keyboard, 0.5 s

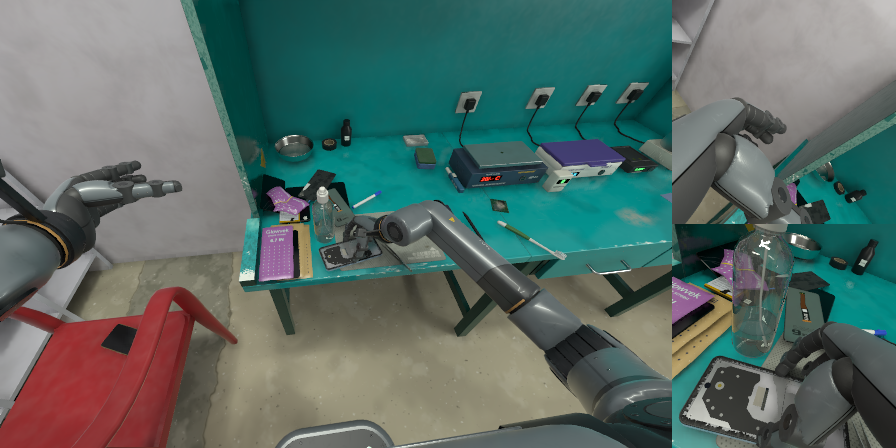R 44 595 446, -35 93 -10, -19 4 98, 37, tips 16 8 124, 26 78 125, 6 44 65, -13 41 58. L -278 259 318, 57 29 77, 82 -21 -53, 96, tips 17 13 122, 29 -106 124, 6 -107 125, -18 -107 121. Camera 619, 0 75 66, 100 0 0

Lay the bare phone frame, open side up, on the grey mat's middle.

R> d41 r33 w14 e7 x15 middle 0 1 -1
